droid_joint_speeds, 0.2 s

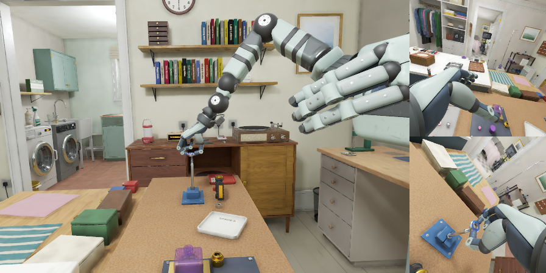R joints 144 34 -11 112 3 10 -29, 501 -384 150, 1 0 -100, 99 -13 1, 10, tips 14 23 91, 15 54 91, 5 37 57, -8 35 50. L joints 130 103 68 143 40 6 -8, 419 220 330, 29 -83 -48, -95 -30 -4, 81, tips 13 10 103, 18 -89 104, 3 -89 105, -11 -90 102. Torso joints 779. Base. Camera 593 450 338, -17 -98 -14, -99 17 -2

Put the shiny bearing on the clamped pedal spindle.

[-0.03, 0.04, -0.03, 0.01, -0.04, 0.04, -0.05, 0.91, 0.000, 0.005, -0.002, 0.000, 0.000, 0.000, 0.000, 0.000, 0.000, 0.000, 0.000, 0.000, 0.00, 0.00, 0.00, 0.00, 0.00, 0.00, 0.00, 0.00, 0.000, 0.000, 0.000, 0.000, 0.000, 0.000, 0.000, 0.000, 0.000, 0.000, 0.000, 0.000, 0.000, 0.000, 0.000, 0.00]
